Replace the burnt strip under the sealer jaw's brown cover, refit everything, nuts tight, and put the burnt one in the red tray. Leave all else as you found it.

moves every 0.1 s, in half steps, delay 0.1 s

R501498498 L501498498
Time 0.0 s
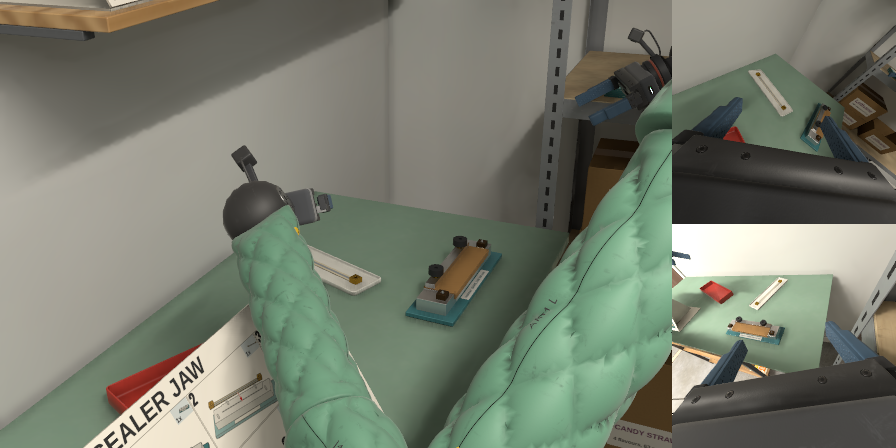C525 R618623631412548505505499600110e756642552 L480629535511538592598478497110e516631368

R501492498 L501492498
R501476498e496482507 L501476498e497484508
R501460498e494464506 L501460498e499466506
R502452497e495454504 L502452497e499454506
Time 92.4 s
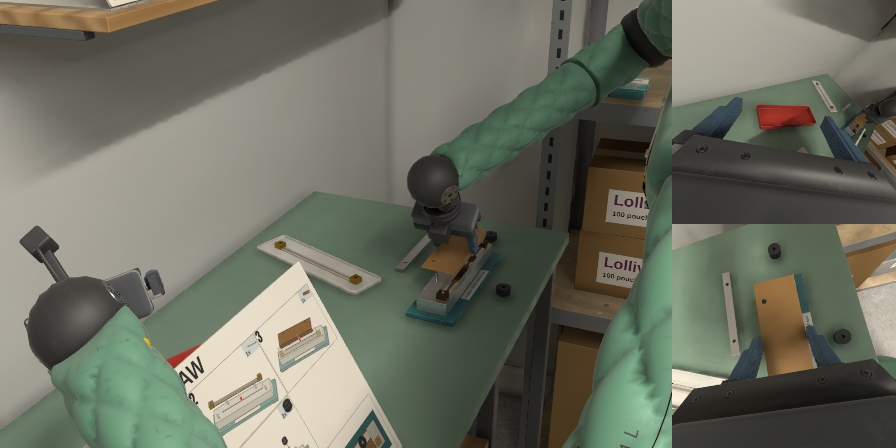C525 R551674598527581552589500454060e642583619 L431619455480538590593478530110e521621310

R450486585499500498500
R448492586499500498500
R448494586e461496502
R449496584499500498500e457498501
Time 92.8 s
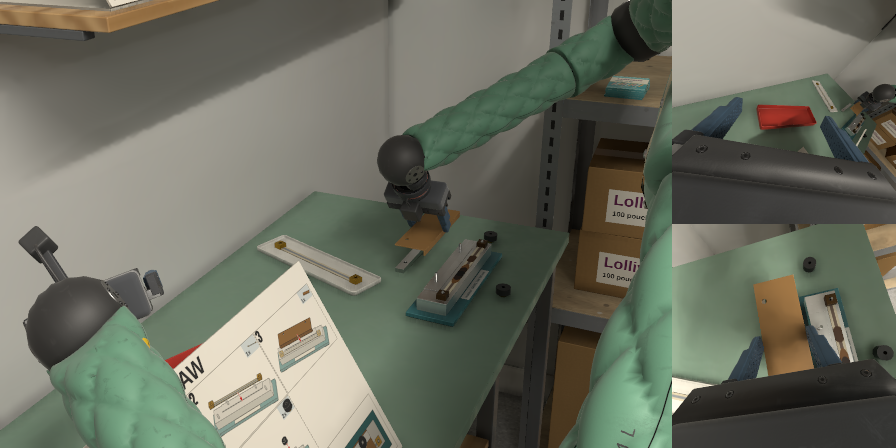C525 R540673616529581551589498454060e637581620 L431619455480538590593478530110e521621310

R450498585e453502499
R450508585500498497500
R450518582
R451532577
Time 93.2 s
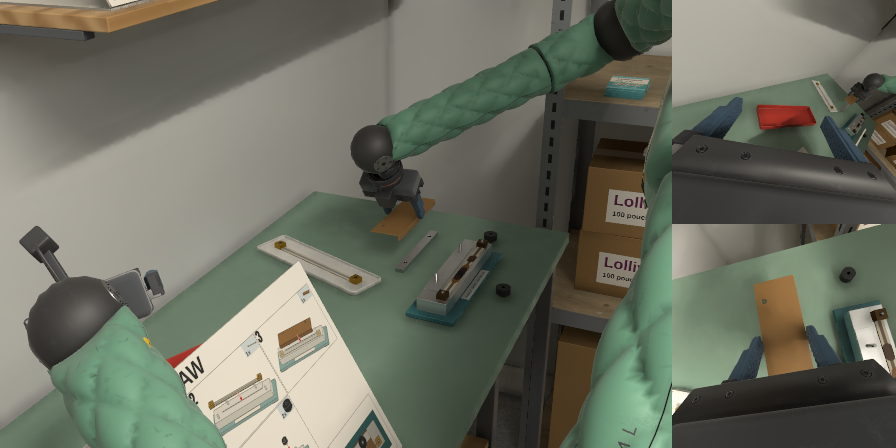C525 R529675634530581550589495454060e629582620 L431619455480538590593478530110e522621310

R459546568500500500500
R473560547
R484562525
R495554507
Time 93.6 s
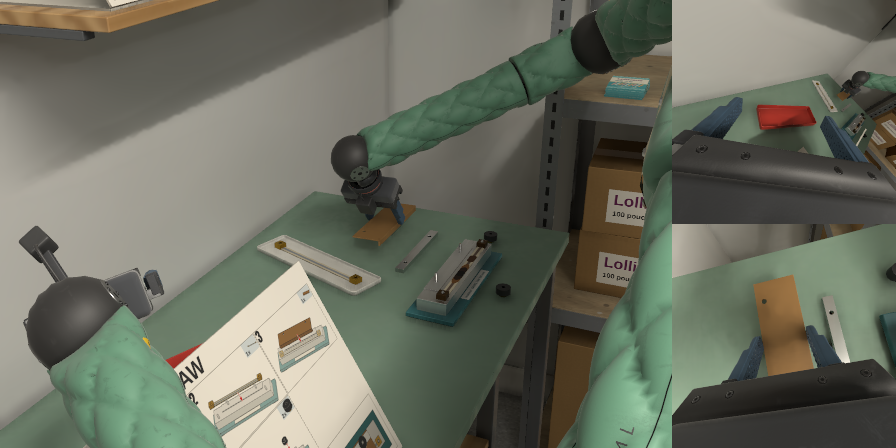C525 R522686645531581550588495454060e621587617 L431619455480538590593478530110e522621310

R502538499
R502518496
R500504497500500500513
hold
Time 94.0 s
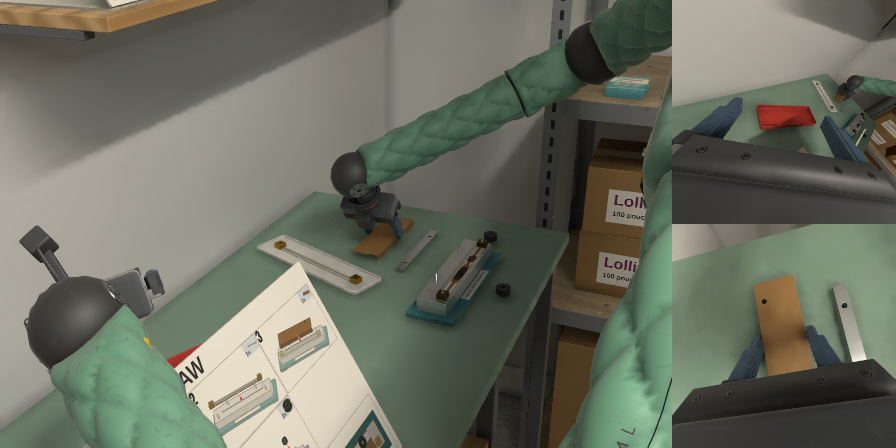C525 R522692645531581550589495454060e619590615 L431619455480538590593478530110e522621310

R502498499
hold
hold
hold
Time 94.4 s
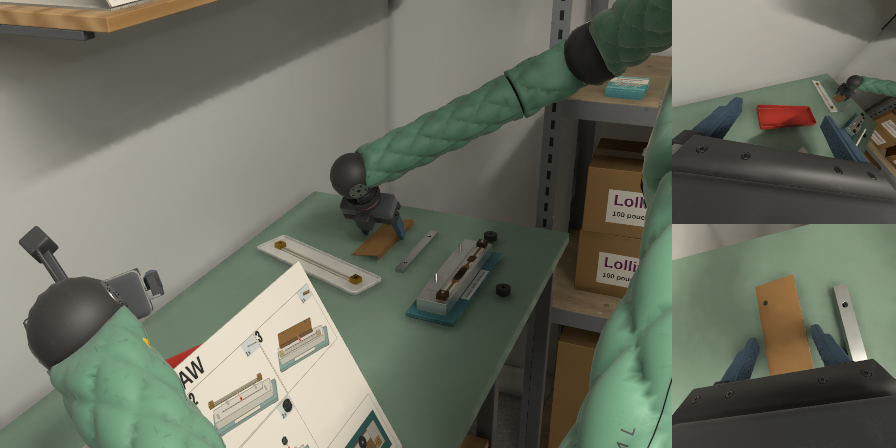C525 R522692645531581550589495454073e619590615 L431619455480538590593478530110e522621310

R503474498
R505452496500498500460
R515430490494488502460
R528422481488474501460e552446530
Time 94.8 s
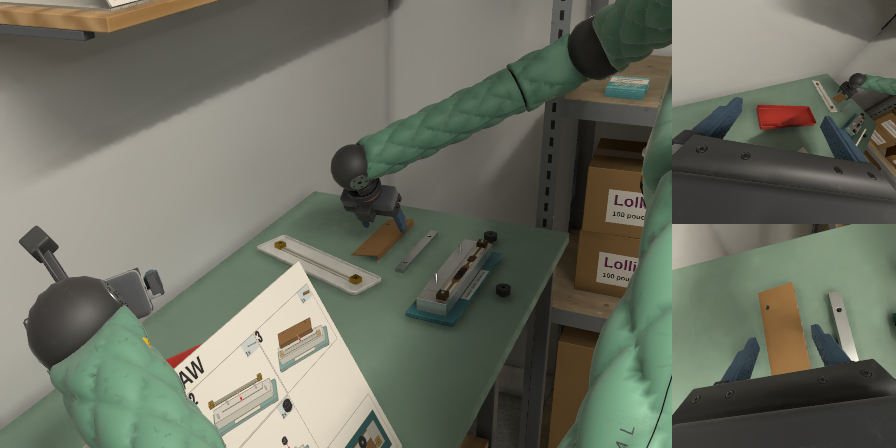C525 R523684644529582550590495457067e623586618 L431619455480538590593478530110e522621310

R545432473484460502461
R553454464481452502500
R559472461481448502500
R556482461484446505500
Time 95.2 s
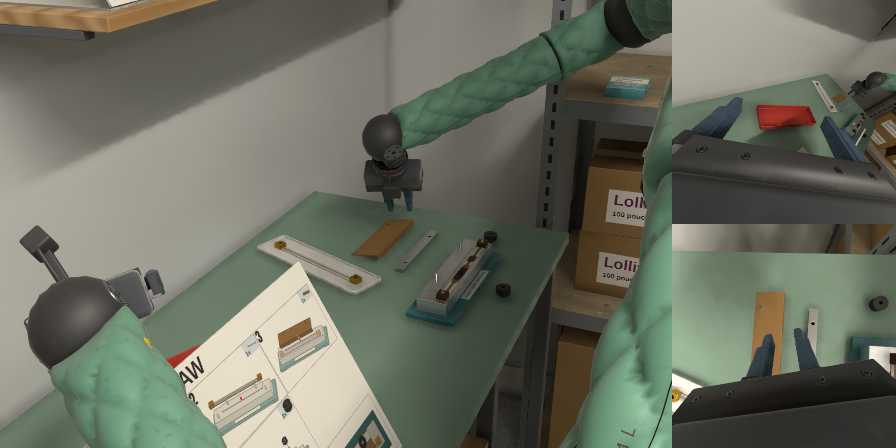C525 R533674638512588546599493488028e641573623 L431618455480538590593478530110e522621309

R554488462487444505500
R554490462489444506500
R556494461494444505500
R556494461496446508500
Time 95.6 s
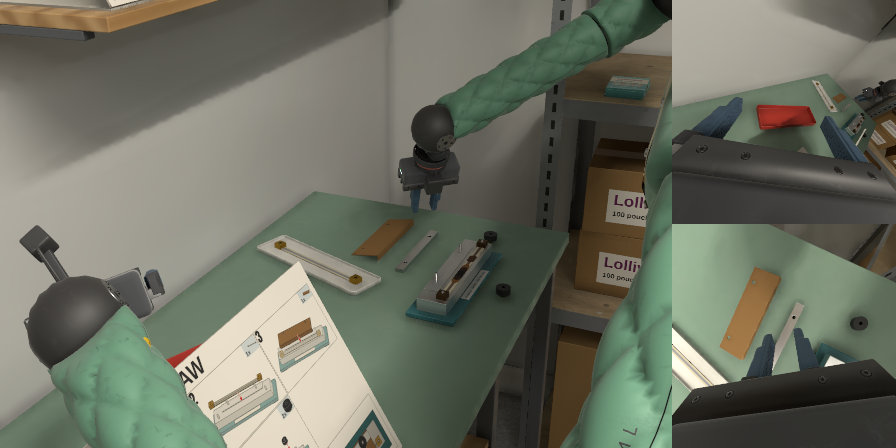C525 R544672631491591541596497528028e659561625 L431619455480538590593478530110e521621310

R556496461500444510500
R556496461503444510500
R555498460506446511500
R554496462509446511500
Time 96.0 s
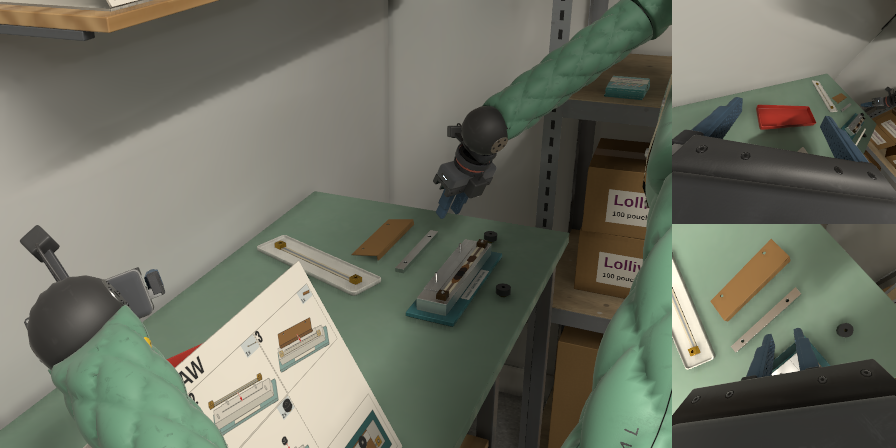C525 R555672623470589535578502563028e674550623 L431618455480538590593478530110e521621310

R554496462510448513500
R553494464511450511500
R542494467510460510500
R531496475509472508500
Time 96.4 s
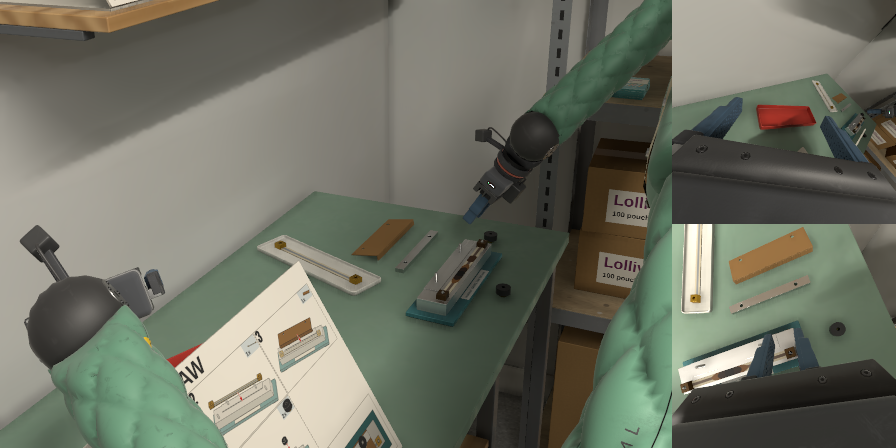C525 R566671616453584528552501586028e683541621 L431618455480538590593478530110e521621310

R514498486505486506500
R506498495501494502500
hold
hold
